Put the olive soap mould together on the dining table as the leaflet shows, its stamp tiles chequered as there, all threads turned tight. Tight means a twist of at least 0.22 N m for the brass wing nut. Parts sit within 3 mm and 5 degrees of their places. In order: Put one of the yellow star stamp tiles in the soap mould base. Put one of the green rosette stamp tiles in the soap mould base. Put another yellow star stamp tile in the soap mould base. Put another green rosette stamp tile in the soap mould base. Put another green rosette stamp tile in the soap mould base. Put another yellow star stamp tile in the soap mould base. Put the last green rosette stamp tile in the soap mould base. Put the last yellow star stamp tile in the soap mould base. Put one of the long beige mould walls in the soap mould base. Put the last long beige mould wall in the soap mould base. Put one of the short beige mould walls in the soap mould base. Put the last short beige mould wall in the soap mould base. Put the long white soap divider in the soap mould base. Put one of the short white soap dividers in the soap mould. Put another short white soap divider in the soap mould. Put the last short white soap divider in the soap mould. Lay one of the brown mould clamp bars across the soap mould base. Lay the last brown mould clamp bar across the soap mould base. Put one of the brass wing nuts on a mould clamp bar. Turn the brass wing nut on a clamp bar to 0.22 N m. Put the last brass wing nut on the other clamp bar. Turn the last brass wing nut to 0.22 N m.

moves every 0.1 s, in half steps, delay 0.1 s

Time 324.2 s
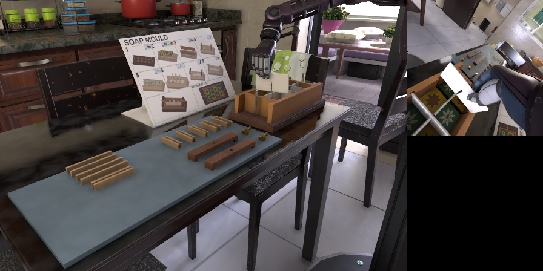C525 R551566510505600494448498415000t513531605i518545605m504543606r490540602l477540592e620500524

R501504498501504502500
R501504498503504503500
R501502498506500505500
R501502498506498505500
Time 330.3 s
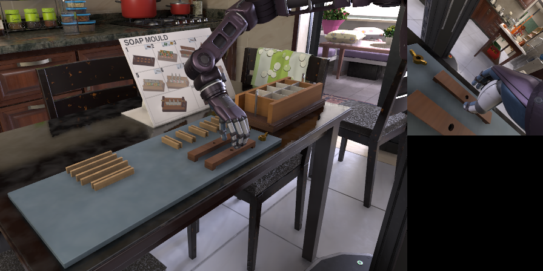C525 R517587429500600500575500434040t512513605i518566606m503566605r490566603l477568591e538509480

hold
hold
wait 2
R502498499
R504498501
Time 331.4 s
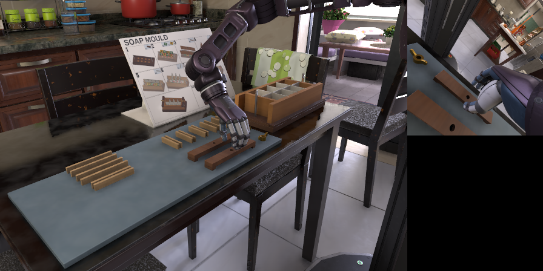C525 R517587429500600500575500434040t512513605i518566606m503566605r490566603l477568591e538510480

R502522499
R502522499t500506500i500495500m500495500r500494500l500494500
R502520499
R503514497t500505500i500495500m500495500r500494500l500494500
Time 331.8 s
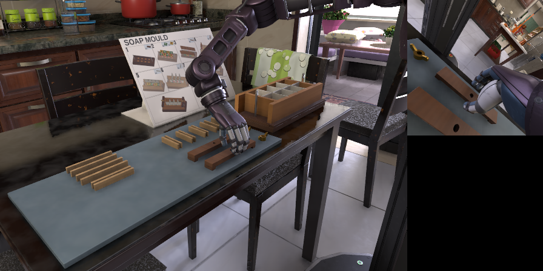C525 R517591429500600500575500434038t513514605i518565606m503565605r490565603l477567591e538512479

R501506498t500505500i500494500m500495500r500494500l500494500
Rt500504500i500494500m500495500r500494500l500495500
Rt500504500i500494500m500495500r500494500l500495500
Rt500499500i500499500m500495500r500494500l500495500
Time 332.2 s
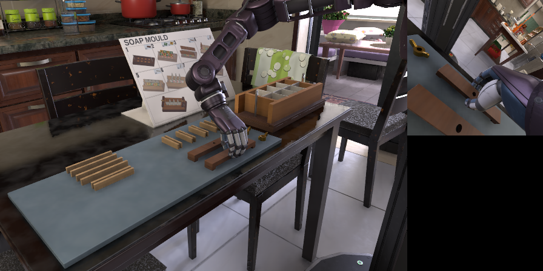C525 R517593429500600500575500434025t513520605i518558606m503558605r490557603l477558591e538513478

Rm500495500r500499499l500495500
Rt500506499i500496499m500500499r500498499l500496500
Rt501513497i500494498m500501499
Rt501513497r500499500
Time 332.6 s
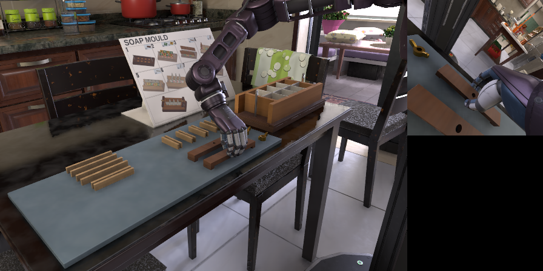C525 R517593429500600500575500434024t513519605i518556606m503554606r490554602l477553591e538513478

R502498499i499494499m500498500
R504490499t500510498r500498499
R504476501500502500500m500497499
R510456512500510500500e509466531
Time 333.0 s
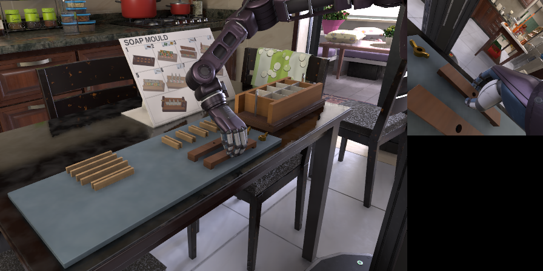C525 R517592429500600500575500434022t513521604i517556606m503555606r489554602l477552591e539512480

R519438522500522500500
R526426532500530500500
R528422540500534500500
R528420546500538500500
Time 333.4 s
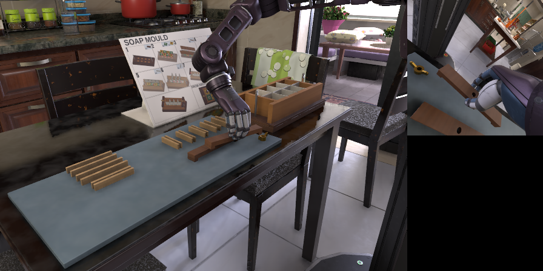C525 R521579435500600500563500422022t513521605i517556606m503555605r489553602l477552591e546502494

R526424553500538500500
R524428562499538498500
R520432571499538498500
R517442582499536498500t499510498i500493498m500499500r500499500
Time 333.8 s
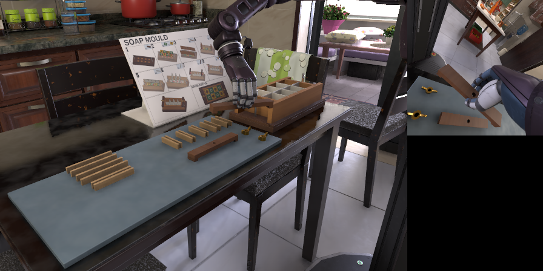C525 R525565445499600500541500409022t513521605i517556606m503555605r489553602l477552591e558498507

R515454587500536500500
R514470585500538500500
R514486579499538498500
R514498569501536498500
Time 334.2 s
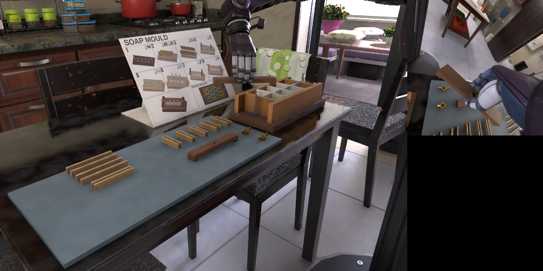C525 R528555464499600500514500401022t512521605i517555606m503555605r489554602l477552591e578498519

R517504558502536499500e567516516
R520508546502536499500e567520514
R519510538500536500500
R520514534500538500500
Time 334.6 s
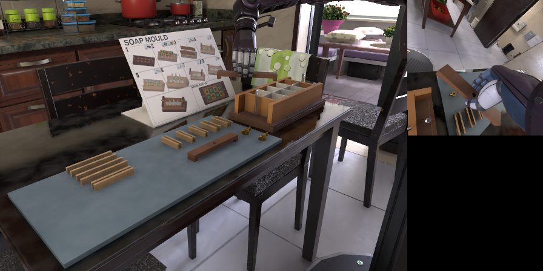C525 R532555478500600500484500401022t512520605i517555606m503555605r489554602l477552591e596502524

R521516531502538499500
R523518529502536499500
R522518527500536500500
R523520522500536500500
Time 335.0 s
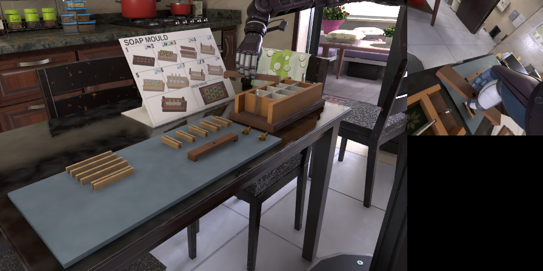C525 R537559485500600500457500410022t512520605i517555606m503555605r489554602l477552591e608503525

R522520519500534500500e549508496
R517520514500528500500
R511522509500518500500
R506522505502508499500
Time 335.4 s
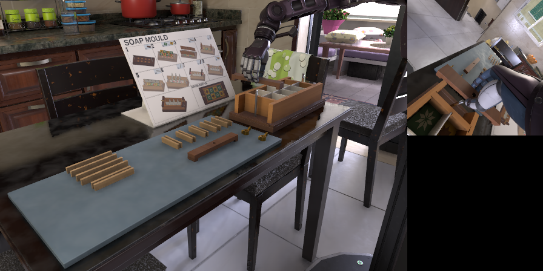C525 R540563489500600500439500421022t512520605i517555606m503555605r489554602l477552591e615504524

R500518500
R499512498
R499506496500500500500
hold
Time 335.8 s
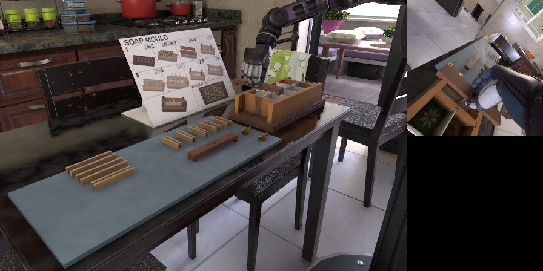C525 R541567490500600500436500423022t512520605i517555606m503555605r489554602l477552591e615504524

hold
R499500498
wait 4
R499500496
hold
hold
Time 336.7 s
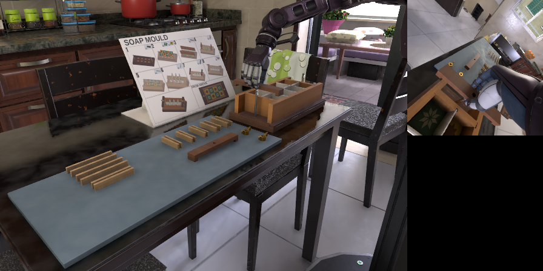C525 R541568490500600500436500423022t512520605i517555606m503555605r489554602l477552591e615504524

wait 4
R499502498498502501500
R499504498497502503500
R500504500497502503500
R502504499497502503500
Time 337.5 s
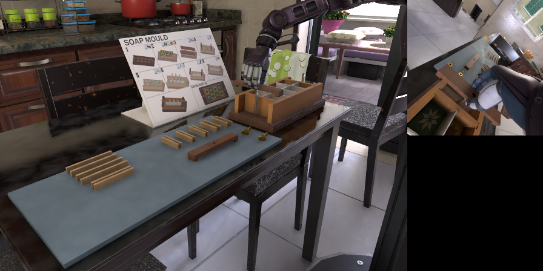C525 R541568490499600498435498424022t512520605i517555606m503555605r489554602l477552591e615504524

R502504499
R502504499
R498502499
R495502497
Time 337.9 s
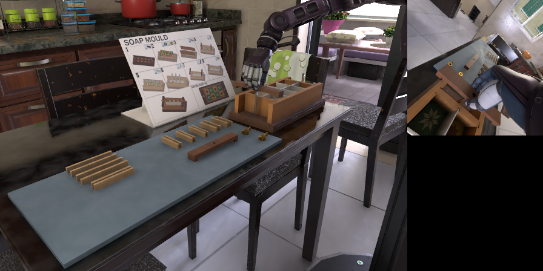C525 R541569490498600497435497424022t512520605i517555606m503555605r489554602l477552591e616505524

hold
R498500494
R502500493
R505502494
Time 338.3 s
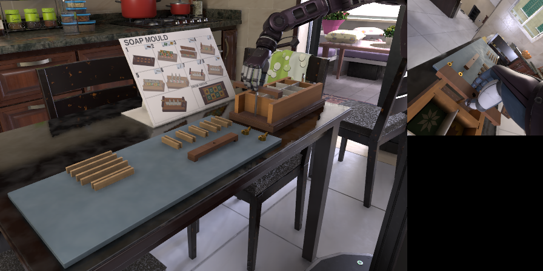C525 R541570490498600497435497424022t512520605i517555606m503555605r489554602l477552591e616505524

R502502499
R500502500
hold
R499500498
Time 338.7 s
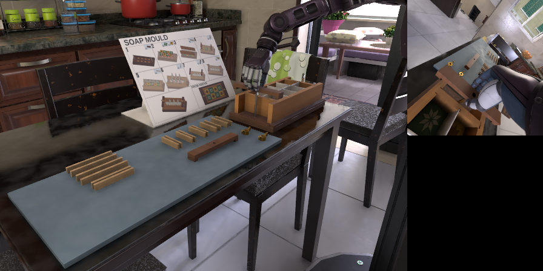C525 R541570490498600497435497424022t512520605i517555606m503555605r489554602l477552591e616505524

hold
R499500498
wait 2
R499506498t503518495i500490497m500496499r501496499
R499512498t504529489i500485494m501493497r501495498
R499512498t504533486i499482493m501492497r501494498
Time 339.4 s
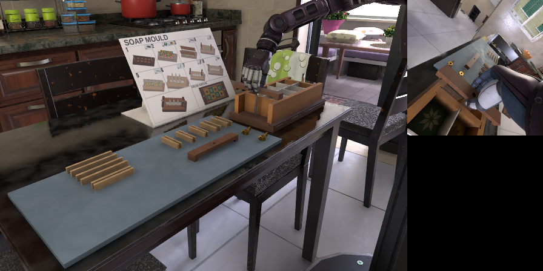C525 R541572490498600497435497424021t513521605i518555606m503555605r490553602l477552591e615505524

R499510498500502500500t503533486i499481493r500495498l500499500
R501510498m500492497
R502506499i500480493l500499500
R500502500
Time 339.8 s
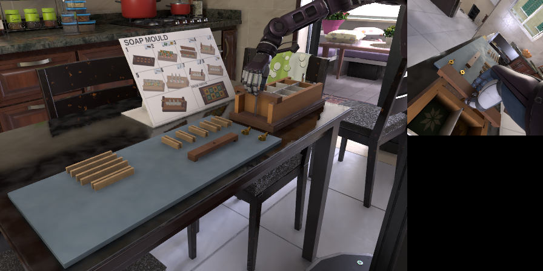C525 R541574490498600497434497425020t513522604i518555606m503555605r489553602l477551591e615505524

R498502499
R496502495
R498500492
R502500493
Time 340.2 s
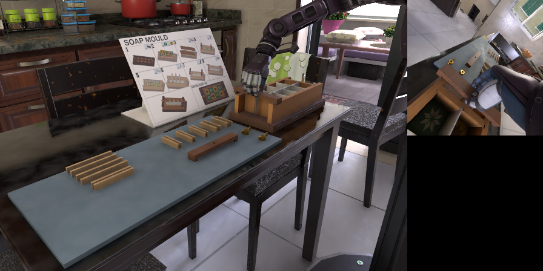C525 R541574490498600497434497425020t513522604i518555606m503554605r489553602l477550591e614505524

R503500497
R503504497
R502506499
R502506499500496500500
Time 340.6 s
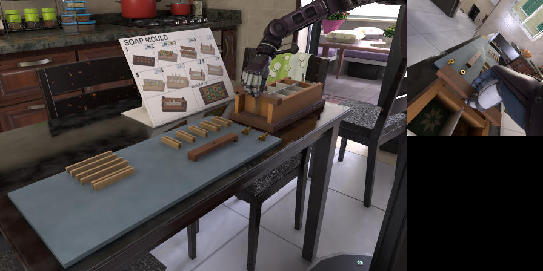C525 R541575490498600497434497425020t513522604i518555606m503554605r489553602l477550591e614505524

R499506498500494500500t501525491i499485495m500494498r501496499
R499504496t500509498i500495499m500498499r500499500
R499502496t500499500i500501500m500501500r500501500l500501500
Rt500497500i500503500m500503500r500503500l500504500
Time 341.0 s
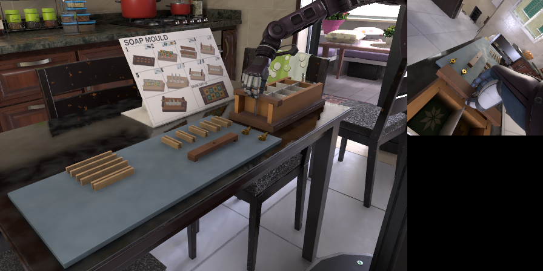C525 R541576490498600497436496423023t513520605i519556606m503555605r489554602l477551591e614506524

Rt500496500i500505500m500505500r500504500l500506500
Rt500493499i500509499m500509500r500509500l500511501
Rt500495500i499506500m500506500l500510500
Rt500498500i499503500l500508500
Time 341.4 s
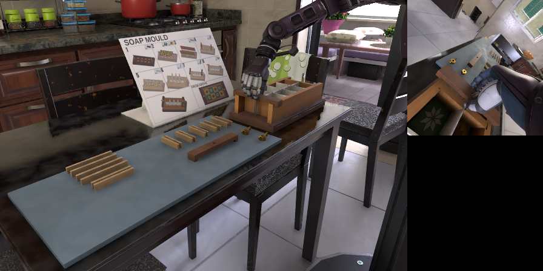C525 R541576490498600497436496423037t513514604i518564605m503563605r489562602l477561592e614506524

hold
Rt500501500l500502500
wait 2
R499484498
R499466498t500498500i500502500m500502500r500502500l500503500
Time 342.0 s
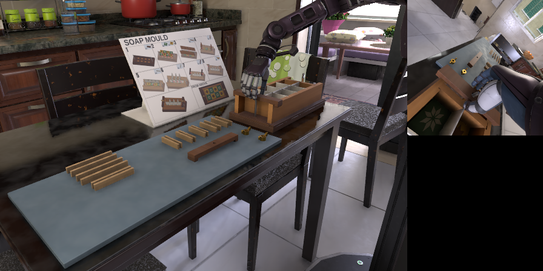C525 R541576490498600497436496423037t513515604i518564606m503564605r489564602l477565592e614506524

R501454498500504500500e522500498
R503448497499508502500l500502500e528500496
R505452494499518502500
R504460493497528503500
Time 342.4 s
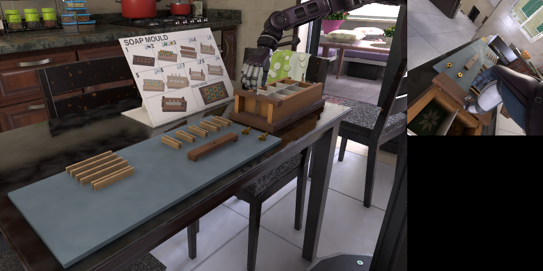C525 R542566490497600496433495426040t513513604i518566606m503565605r489566602l477568592e620504524

R500472492497534503500
R495480489498538501500
R488488487498538501500
R483494484498536499500e494502502
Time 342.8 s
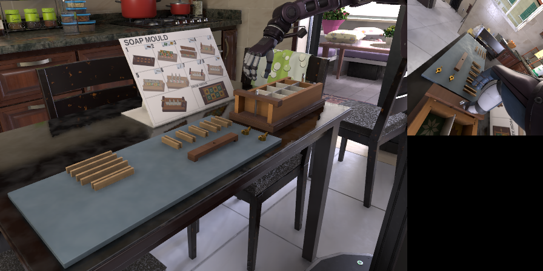C525 R542560489495600496418494443040t513513604i518566606m503566605r489566602l477568592e623501523

R477500479499536498500e482514503
R471506477499538496500e468526503
R466510475498538494500
R463512473498538494500
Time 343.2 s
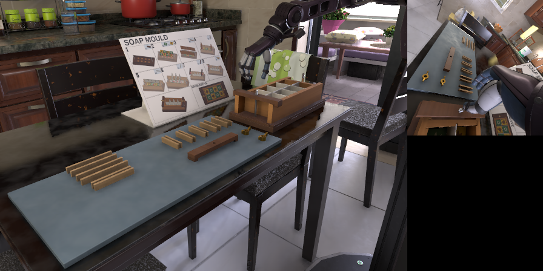C525 R537560485496600496406495467040t513513604i518566606m503566605r489566602l477568592e619504524

R460514470499536496500
R458516464499536496500
R457520460499538496500e398478498
R456522456499538496500e380462489
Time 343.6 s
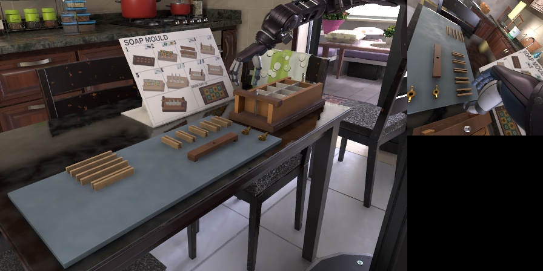C525 R529564479498600496400498494040t513513604i518566606m503566605r489566602l477568592e604507524

R456526448499538496500e368462476
R456526442499538498500e365472458
R458528435499538498500
R461530430501538498500
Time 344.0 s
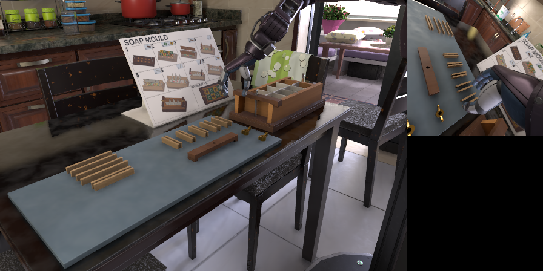C525 R520569469500600496402501521040t513513604i518566606m503566605r489566602l477568592e577499519

R462532426502538499500
R461534422502536499500e393518404
R465536421504536499500e406522396
R467538420504534499500e412506384
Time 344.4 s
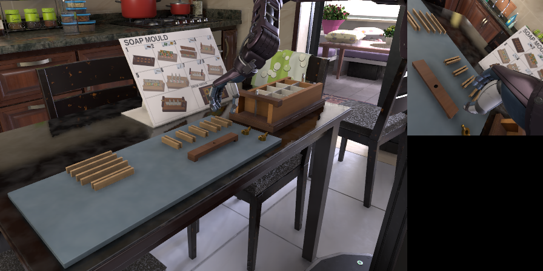C525 R511576453500600497412502547040t513513604i518566606m503566605r489566602l477568592e551499500

R472534431504528501500e431498389
R481528449504520501500e457506417
R493522475e482512457
R500518492500504500500e493508481
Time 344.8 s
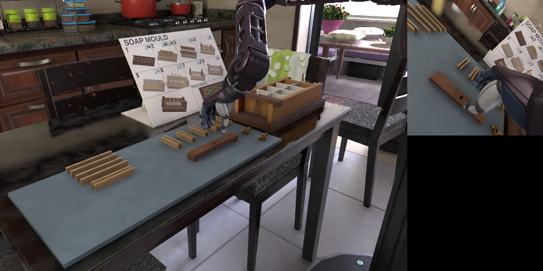C525 R505584439500600500424500565040t513513604i518566606m503566605r489566602l477568592e536501478

R502512499e498506494
R502506499
hold
hold
